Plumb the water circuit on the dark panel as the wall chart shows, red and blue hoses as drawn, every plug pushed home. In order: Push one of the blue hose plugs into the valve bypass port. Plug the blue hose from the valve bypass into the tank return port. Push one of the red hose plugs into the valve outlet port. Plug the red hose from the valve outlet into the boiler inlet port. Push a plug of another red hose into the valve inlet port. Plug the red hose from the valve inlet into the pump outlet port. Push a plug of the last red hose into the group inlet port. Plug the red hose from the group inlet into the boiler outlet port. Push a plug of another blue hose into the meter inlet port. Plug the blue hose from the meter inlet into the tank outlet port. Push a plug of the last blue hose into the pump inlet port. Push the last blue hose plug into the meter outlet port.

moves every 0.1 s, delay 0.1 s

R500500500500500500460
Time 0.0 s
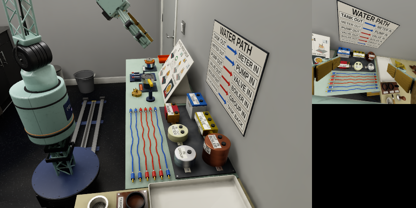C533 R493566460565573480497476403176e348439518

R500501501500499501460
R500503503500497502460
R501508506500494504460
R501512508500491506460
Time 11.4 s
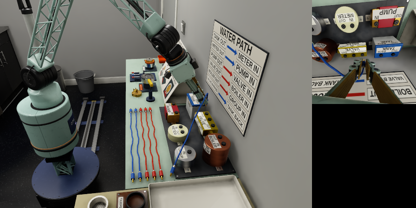C533 R555632462553585505506491599013e418494493

R501509499496498502500
R500505500
hold
hold
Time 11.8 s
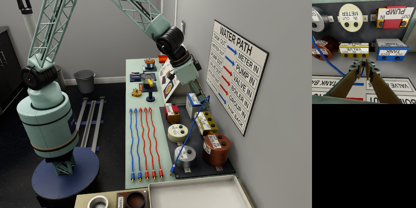C533 R556635462551586501503497600013e421496493

hold
R499501499
R499504499
R499506500
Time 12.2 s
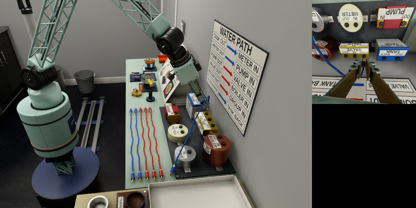C533 R556636462551586501503497600013e421496493

R500506500
R500505500499499500500
R500506499
R499506499
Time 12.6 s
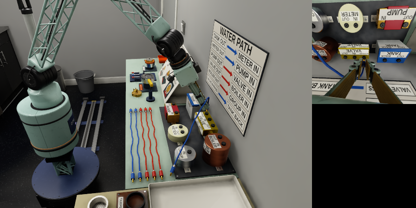C533 R556638461551586501502498600013e422497493

R499506499
R500506500
R501506500
R500505500
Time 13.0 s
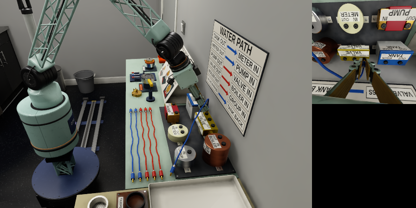C533 R556641461551586501502498600013e423498493

R499505500
R500507500
R500507500
R500508500
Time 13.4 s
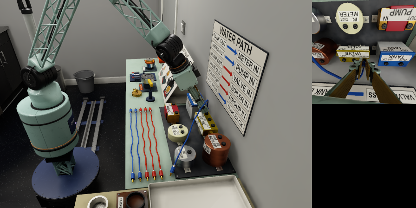C533 R556643461551586501502498600013e424498492

R500508500
R500510500
R500511500
R499512500
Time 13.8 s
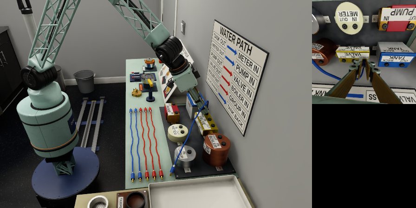C533 R556644461552586500502498600013e425499492

R499512500
R499514500
R499514500
R499515500
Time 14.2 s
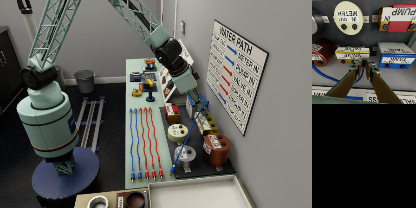C533 R556646461552585500502499600014e426499492

R499517500
R499519500
R501501500500500500500
R501501500501500502500
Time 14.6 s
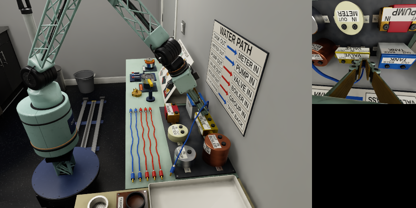C533 R556646461553585500502499600013e426499492

hold
hold
hold
R500502499499501500500
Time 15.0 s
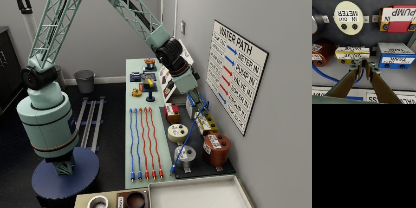C533 R556646461552585501501498600013e426500491

R500500500500500500500
hold
hold
hold
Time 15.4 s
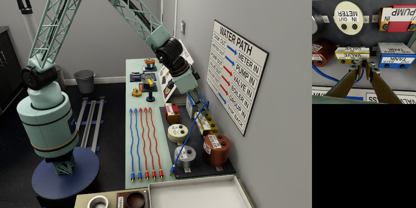C533 R556646461551586501501498600013e426499491

hold
R500500500500500501500
hold
hold
